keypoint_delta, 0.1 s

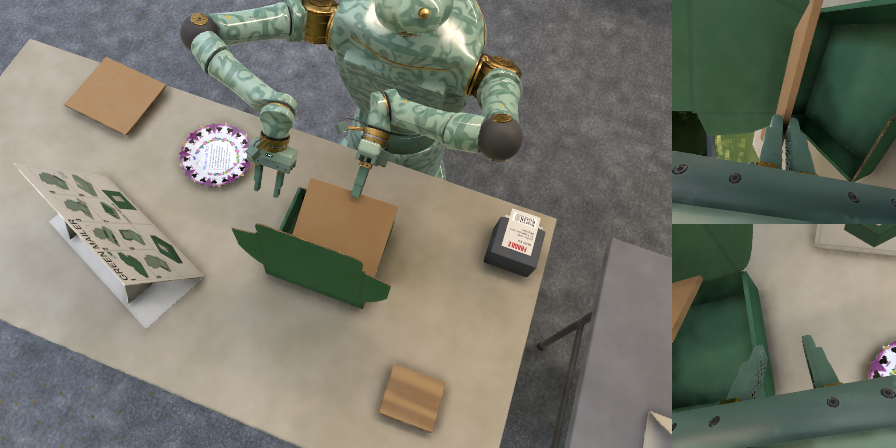R -153 1246 652, -18 84 -51, -94 1 35, 41. L 66 1183 612, -32 49 -81, 17 87 46, 6. Base. Camera 2140, 1 91 41, 100 -1 0

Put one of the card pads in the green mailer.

R500500500501500500501500500 L477517513498495498500504503 B500500500
